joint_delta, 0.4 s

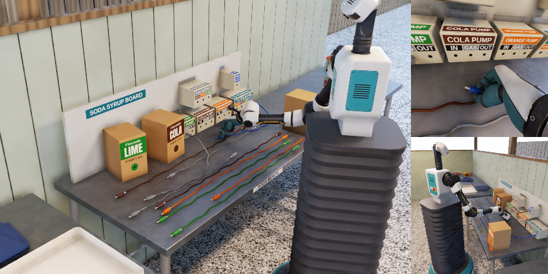R joints 11 20 71 -1 -42 73, 531 -434 15, 40 26 -88, 51 -86 -2, 5, tips 15 33 125, 15 62 126, 6 44 74, -10 40 66, -22 39 60. Torso joints 433. Base. Camera 307 1679 1053, 13 -89 -44, -99 -15 1

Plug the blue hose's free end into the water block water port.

R500498495501500499495t502526489i504473488m500500497r500500497l501500498 B500500500
